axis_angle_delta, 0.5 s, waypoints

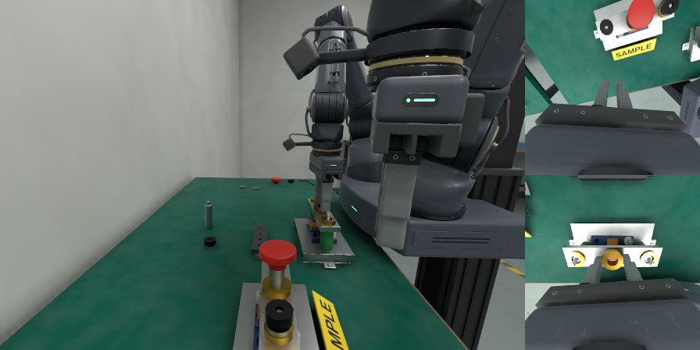R 278 116 105, 0 0 -100, 9 -100 0, 38. L 302 486 217, 0 0 -100, -35 -94 0, 15. Base. Camera 413 696 314, 2 -97 -23, -100 -2 1

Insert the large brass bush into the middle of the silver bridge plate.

right position: 0.0 0.0 -0.4; rotation: 0.78 -0.62 -0.06 0.2; gripper: 2.8
left position: 0.0 0.0 0.0; rotation: 1.00 -0.02 -0.03 0.1
base: 0.0 0.0 0.0
